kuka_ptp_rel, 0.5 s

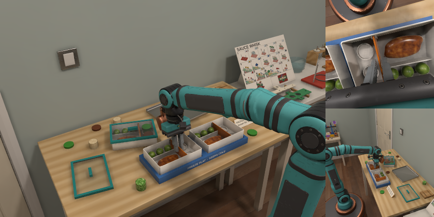R joints -9 -10 116 2 83 9, 500 77 60, -18 1 -98, 0 100 1, 14. Base. Camera -297 609 812, 74 -43 -51, -52 -85 -4

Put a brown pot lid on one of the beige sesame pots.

PTP_REL {A1 -0.13, A2 -0.41, A3 -2.50, A4 0.01, A5 2.90, A6 0.23}
